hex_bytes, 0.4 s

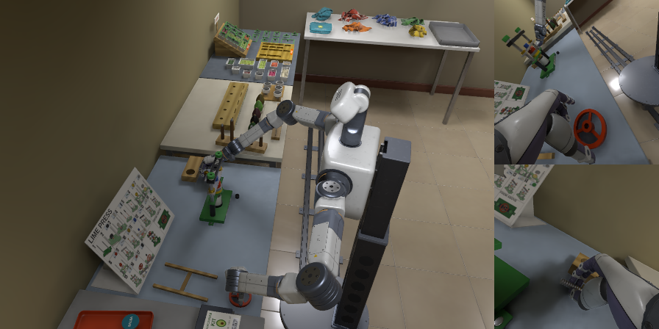R -187 1305 1567, -28 92 -26, -96 -29 2, 6, tips 15 37 123, 24 58 125, 6 59 125, -10 40 59, -21 39 54. L -2 1273 875, 0 100 0, 3 0 -100, 69, tips 15 11 123, 15 -104 124, 6 -44 74, -10 -40 66, -22 -39 59. Base. Camera 2088, 1 62 79, 100 -2 0

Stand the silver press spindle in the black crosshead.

9049144AA8167B17B2FFF80080080080080080080080080080180A7EE7F98187D9800800800800800800470800800800800800800800800800800800800800800800800800800
